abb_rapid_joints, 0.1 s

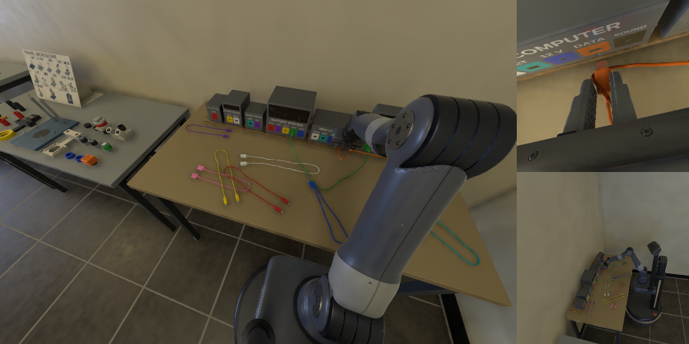R joints -1 37 80 0 33 -1, 652 6 65, 49 0 -87, 2 -100 1, 17. Torso joints 414. Base. Camera 12 177 593, 58 19 -79, 31 -95 0
MoveAbsJ [-0.5,36.9,80.0,0.1,33.5,-0.7], vmax, fine, tool0;
g_MoveTo 17.3;
Set_torso [414.4];
Set_base [0.0,0.0,0.0];

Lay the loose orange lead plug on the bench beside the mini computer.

MoveAbsJ [-0.7,37.8,78.4,-0.9,34.5,0.8], vmax, fine, tool0;
g_MoveTo 0.0;
Set_base [-0.1,0.0,0.0];
